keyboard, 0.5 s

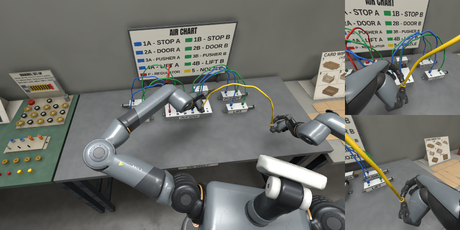R 452 725 517, -50 82 30, 63 10 77, 0, tips 15 35 107, 25 57 109, 6 45 64, -14 43 56. L 127 674 599, 59 81 1, 18 -12 -98, 1, tips 18 -34 107, 25 -57 109, 6 -45 63, -14 -43 56. Base. Camera 854, -2 77 64, 100 3 0

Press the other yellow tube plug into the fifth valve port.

R> a1 r1 s1 thumb -1 -11 8 index 0 10 9 middle 0 0 -1 ring 0 1 0 L> r1 x1
